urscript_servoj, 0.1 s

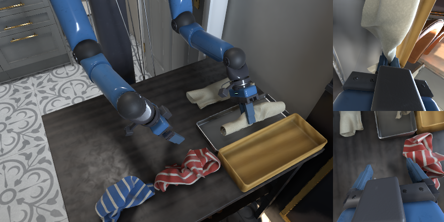R joints -6 25 76 35 -96 -79, 585 -36 95, 0 57 -82, 100 0 0, 94. L joints 3 14 87 2 -62 87, 665 234 76, 64 -1 -77, 77 0 64, 11. Torso joints 650. Base. Camera 1039 -289 790, -58 30 -76, 46 89 -1
servoj([-0.1029, 0.4431, 1.3272, 0.6099, -1.6781, -1.3722]) # right
rq_move(1) # right
servoj([0.0455, 0.2444, 1.5246, 0.0403, -1.0747, 1.5178]) # left
rq_move(226) # left
set_torso([0.650])
set_base([0.000, 0.000, 0.0000])

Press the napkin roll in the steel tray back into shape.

servoj([0.0478, 0.1749, 1.5522, 0.0533, -0.8939, 1.5061]) # left
rq_move(232) # left
set_base([0.000, 0.000, -0.0001])
